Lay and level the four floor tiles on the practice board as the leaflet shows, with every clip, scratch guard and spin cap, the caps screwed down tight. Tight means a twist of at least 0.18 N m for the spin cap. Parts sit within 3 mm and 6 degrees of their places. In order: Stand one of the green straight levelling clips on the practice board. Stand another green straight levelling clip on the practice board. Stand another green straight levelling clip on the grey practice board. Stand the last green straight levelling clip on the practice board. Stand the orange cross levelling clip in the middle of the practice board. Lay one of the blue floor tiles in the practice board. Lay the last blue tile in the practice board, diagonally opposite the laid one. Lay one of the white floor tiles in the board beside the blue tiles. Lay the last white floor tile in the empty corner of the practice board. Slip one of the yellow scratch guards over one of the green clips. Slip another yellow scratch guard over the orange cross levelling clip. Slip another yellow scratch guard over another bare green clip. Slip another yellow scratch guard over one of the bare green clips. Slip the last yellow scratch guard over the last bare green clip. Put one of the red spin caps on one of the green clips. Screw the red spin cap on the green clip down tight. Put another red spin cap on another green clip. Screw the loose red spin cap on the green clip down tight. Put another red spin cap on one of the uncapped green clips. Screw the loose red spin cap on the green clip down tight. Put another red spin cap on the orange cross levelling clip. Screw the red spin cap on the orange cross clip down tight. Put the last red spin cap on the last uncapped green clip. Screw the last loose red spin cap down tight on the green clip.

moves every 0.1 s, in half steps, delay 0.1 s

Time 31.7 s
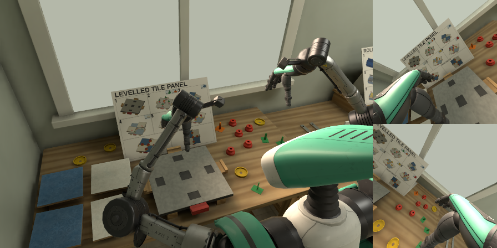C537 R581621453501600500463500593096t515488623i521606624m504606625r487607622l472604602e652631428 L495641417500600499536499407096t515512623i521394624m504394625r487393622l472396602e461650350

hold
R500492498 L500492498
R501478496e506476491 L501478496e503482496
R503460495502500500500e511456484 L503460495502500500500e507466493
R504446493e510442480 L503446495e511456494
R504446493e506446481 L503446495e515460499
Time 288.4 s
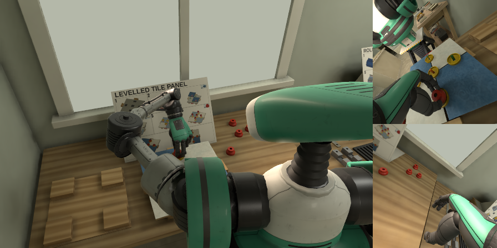C537 R622661442500600500483500598064t515507624i524586626m507587625r490541566l478539559e687615357 L491679442499600500453500588026t514475625i525436625m506433625r490457556l478459551e456615390

L500500500500406498500t501502500i500497500m500497500e447504447
L498498500500392498500t501505500i500492500m500495500r500501502l500501501
L500498500502390498500t501505499i499492500r500504503l501502505e438496420
L500498500502388498500t500502499i499495500m500498500r500501505l500501504
L500498500502388498500r500501504l500501503
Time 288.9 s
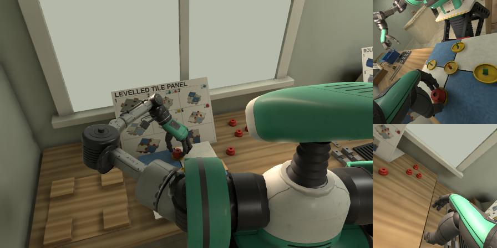C537 R622661442500600500483500598064t515507624i524586626m507587625r490541566l478539559e687615357 L491680442499600499401499515038t515480624i524427625m506428625r490460559l478460554e442615373

L500496500502388498500t500499500r500499505l501501504
L500496500503390496500l501501504e465494418
L500498500503400496500r500499503
L502498500502412498500r500500502
L502498500502418498500l500500501
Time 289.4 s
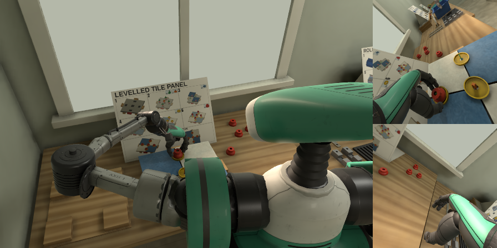C537 R622661442500600500483500598064t515507624i524586626m507587625r490541566l478539559e687616357 L491680442500600498429499430037t515479624i524427625m506428625r490459565l479461559e434615355

L502496500502418498500r500501501
L500498500502418498500r500501501
L500498502502416500500
L500498502502410500500
L500498502502402500500
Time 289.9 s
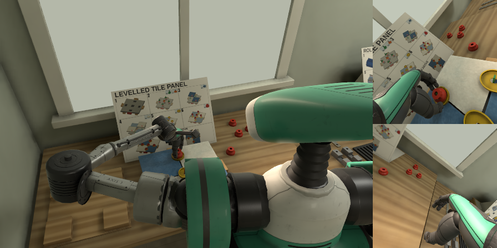C537 R622661442500600500483500598064t515507624i524586626m507587625r490541566l478539559e687616357 L490679442501600499497499400037t515479624i524427625m506428625r490460566l479461559e434615354

L500498502502396500500
L502500500500392500500e542480596
L500498500500388500500
L500498500500388502500
L500500498498388502500e562498590
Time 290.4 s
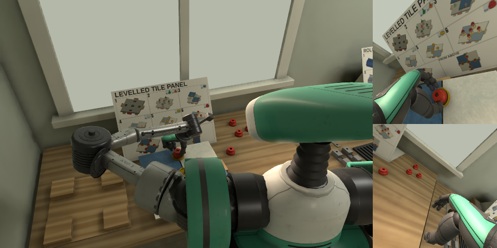C537 R622661442500600500483500598064t515507624i524586626m507587625r490541566l478539559e687616357 L490679442501600501581500442037t515479624i524427625m506428625r490460566l479461559e444612376

L500500498498406502500
L500498498498448502500
hold
L500500498498498500500
hold
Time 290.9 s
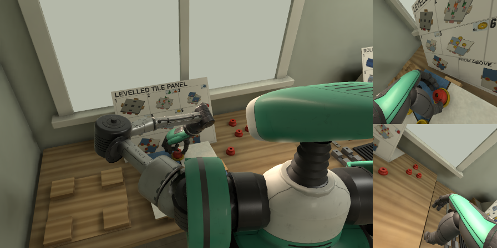C537 R622661442500600500483500598064t515507624i524586626m507587625r490541566l478539559e687616357 L490679442500600501598500481037t515479624i524427625m506428625r490460566l479461559e451612385

hold
L500500500500502500500t500496500i500505500m500505500
L500500500500504500500
L500502500500506500500t500496500i500505500m500505500
L500502500500506500500t500496500i500505500m500505500
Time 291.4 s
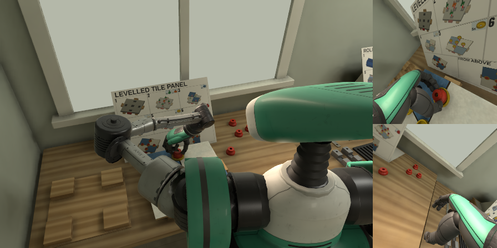C537 R622661442500600500483500598064t515507624i524586626m507587625r490541566l478539559e687616357 L490679442500600500598500479028t515476624i524432625m506433625r490460566l479461559e451613385

L500500500500508500500i500505500m500505500
L500500500500516500500t500501500i500506500m500501500
L500500500500552500500t500497499i500502499m500502499e476492469
L500500500500590500500t501490498i499503499m500504498r500500498l500499499
L500500500500608502500t501483496i499506498m500507498r500500497l501500497
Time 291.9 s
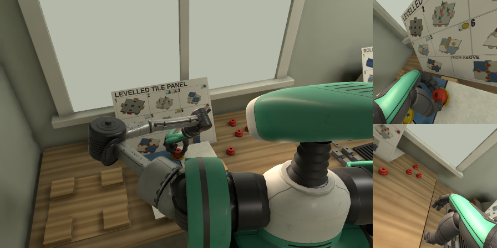C537 R622661442500600500483500598064t515507624i524586626m507587625r490541566l478539559e687616357 L490680442501600500584499445025t515475624i524436625m506435625r490460566l478461559e445612377

L500500500502612502500t501482496i499508498m500508497l501499497e447508408
L502500498500614500500i499509497m499509496r500500497
L502502498500614500500r500500497l501500498
L500502498500606500500i499510497l500500498
L500502498500596498500m500508497r500500497l500500498
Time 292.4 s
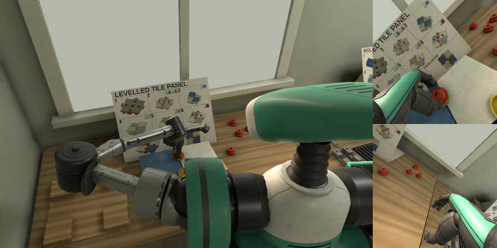C537 R622661442500600500483500598064t515507624i524586626m507587625r490541566l478539559e687616357 L491680442499600499499499400023t515473624i524435625m505435625r490460561l479461555e434615355

L500502498498590498500
L500502498498584500500t501484495r500499497l500499498
L498502498498580500500e502492511
L499504496498582500500
L498502498498586500500r499499498l500499498
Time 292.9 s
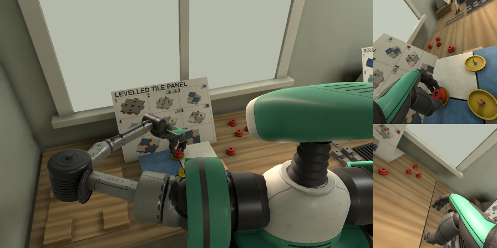C537 R622661442500600500483500598064t515507624i524586626m507587625r490541566l478539559e687616357 L491680442499600500429499429023t515473624i524435625m506435625r490459558l479459553e434615354

L501504496498590500500
L501504496496600499500
L499504496496608499500i498510497m500508498r500498499
L499504496496614499500
L499504496496614501500
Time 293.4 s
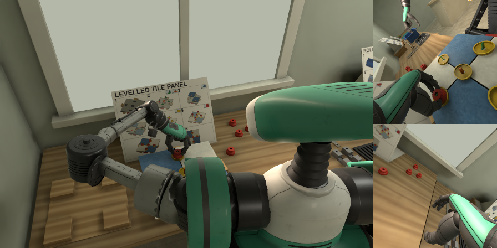C537 R622661442500600500483500598064t515507624i524586626m507587625r490541566l478539559e687616357 L491680442500600501401500513023t515473624i524435625m506435625r490457556l478458551e441616372

L499504496497614504500
L499504496497614504500e566496580
L496504497497614504500e567486573
L496504497497604504500
L496504499497564504500
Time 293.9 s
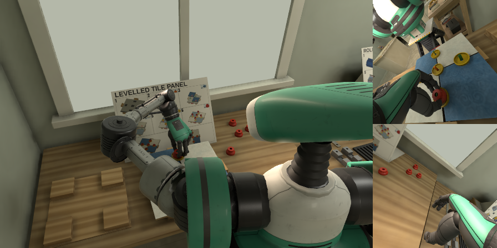C537 R622661442500600500483500598064t515507624i524586626m507587625r490541566l478539559e687616357 L491680442501600501457500590023t514473624i524436625m506436625r490457556l478459551e456615390

L496502499497524504500
hold
hold
L498502500500494502500t502488497i499506498m500505499
L498500500500488502500t501497500i500502500m500502500
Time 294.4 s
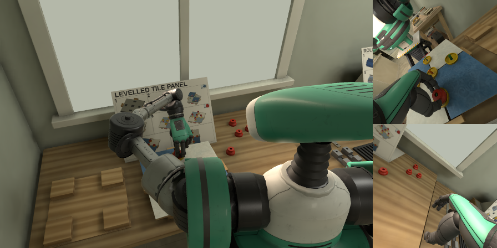C537 R622661442500600500483500598064t515507624i524586626m507587625r490541566l478539559e687616357 L491680442500600500466500594023t514473624i524436625m506435625r490457556l478459551e458615392

L498498500500478502500t500501500i500499500m500499500
L498496500500464502500t501501500i500499500
L498498500500434500500t501502500i500498500m500498500e466496467
L500498498502406498500t501502500i500497500m500497500
L500498500502392498500t501504500i500493500m500495500r500501502l500501501
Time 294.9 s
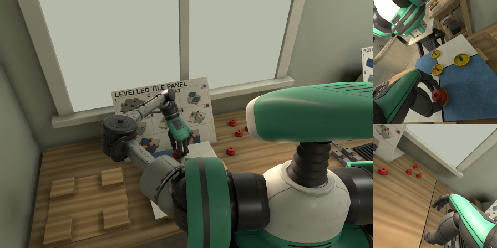C537 R622661442500600500483500598064t515507624i524586626m507587625r490541566l478539559e687616357 L491679442499600500427499568028t514476624i524434626m506433625r490457556l478459551e451615385

L500498500500388498500t501503500m500495500r500502504l500501503e440498423
L500498500500388498500t501501500r500503505
L500496500502388498500r500501506l501501505
L500498500502388498500
L500496500503390496500r500500504l500500503
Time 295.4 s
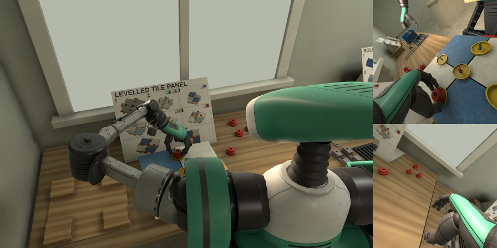C537 R622661442500600500483500598064t515507624i524586626m507587625r490541566l478539559e687615357 L491680442499600499403498475036t515479624i524428626m506428625r490459563l479460556e437615364

L500498500503400496500l500500502e476498434
L500498500502410498500r500500502l500500502
L502498500502414498500
L502498500502416498500r500500501
L502498500502418498500
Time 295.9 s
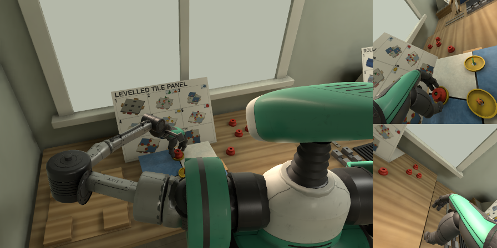C537 R622661442500600500483500598064t515507624i524586626m507587625r490541566l478539559e687615357 L491680442500600499454499411036t515478624i524428626m506428625r490459566l478460559e433616352

L500496502502414500500l501501501
L500498502502408500500
L500498502500402500500e519486559
L500498502500396500500
L500498502500390500500
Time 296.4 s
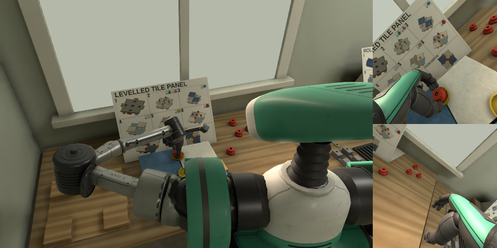C537 R622661442500600500483500598064t515507624i524586626m507587625r490541566l478539559e687615357 L490679442502600500536499407036t515478624i524428626m506428625r490460566l479461560e436614362

L500502500500388500500e551484600
L500500500500390502500
L500498498498390502500
L503500496498408502500
L502500498498450502500
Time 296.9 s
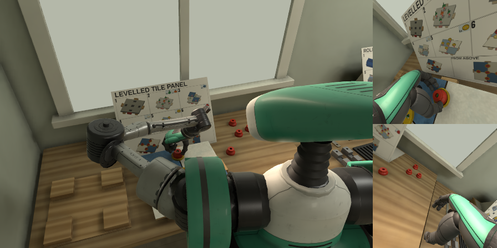C537 R622661442500600500483500598064t515507624i524586626m507587625r490541566l478539559e687615357 L490679442501600502597500475036t515478624i524428626m506428625r490460566l479461560e450613383

Le510498512
hold
hold
hold
L500500498498502500500t500495500i500506500m501505500
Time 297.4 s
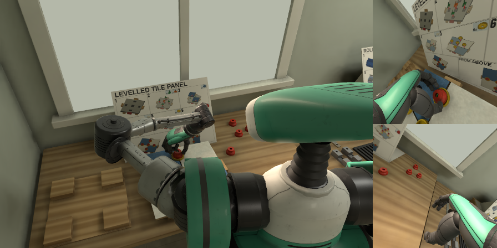C537 R622661442500600500483500598064t515507624i524586626m507587625r490541566l478539559e687616357 L490679442500600501598500481036t515478624i524428626m506428625r490460566l479461560e451613385

L500502498498504500500
L498504500500506500500i500506500
L498504500500506500500t500496500i500506500m500505500
L500502500500508500500t500501500i500506500m500505500
L500500500500516500500i500501500m500505500
